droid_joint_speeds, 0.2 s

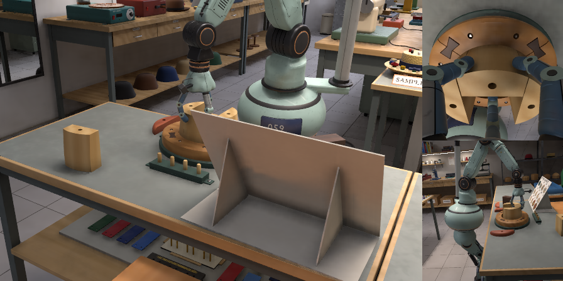R joints 38 20 120 8 35 97, 314 -256 124, 0 1 -100, -78 -62 0, 62, tips 0 -39 147, 34 21 147, -32 19 149. Torso joints 290. Base. Camera 1563 -50 591, -91 -12 -39, -14 99 2

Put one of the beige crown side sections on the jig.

[-0.01, 0.04, 0.00, 0.00, -0.03, 0.00, 0.67, 0.000, 0.000, 0.000, 0.000, 0.000, 0.000, 0.000, 0.000, 0.000, 0.000, 0.000, 0.000, 0.00]
